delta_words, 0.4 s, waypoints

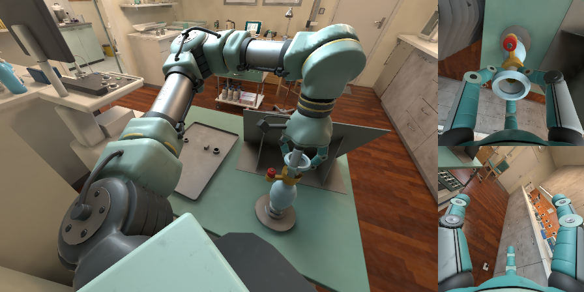R 529 313 -290, 41 7 91, 86 -37 -36, 142, tips 0 -82 147, 71 41 147, -71 41 147. L 185 313 268, 4 100 -8, -41 9 91, 22, tips 0 20 144, 16 -10 144, -16 -10 144. Base. Head 50 42. Camera 547, 0 67 74, 100 0 0

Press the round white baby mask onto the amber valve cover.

R left 1 up 1 tipaway 0 L up 5 near 1 tipaway 0 close 14t500478489i473516481m528517481 B500501500 E500500
